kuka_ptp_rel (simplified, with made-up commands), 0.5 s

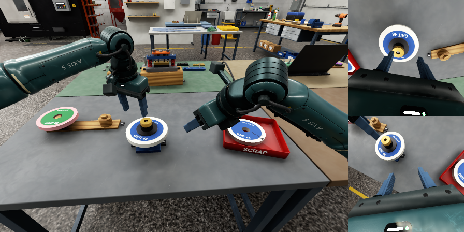R joints 66 42 -50 127 -116 89 37, 453 -97 1044, 51 36 -78, 58 -82 0, 62. L joints 96 22 -83 77 -92 94 -155, 552 89 1028, 13 -4 -99, 49 87 3, 62. Torso joints 370. Base. Head -4 36. Camera 117 -7 1314, 81 -6 -59, -7 -100 0

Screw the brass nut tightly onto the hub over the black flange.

R: PTP_REL {A1 -0.06, A2 0.06, A3 0.02, A4 -0.04, A5 0.01, A6 -0.07, A7 -0.07}
L: PTP_REL {A1 -0.18, A2 14.69, A3 2.36, A4 17.43, A5 -5.56, A6 -7.31, A7 2.31}
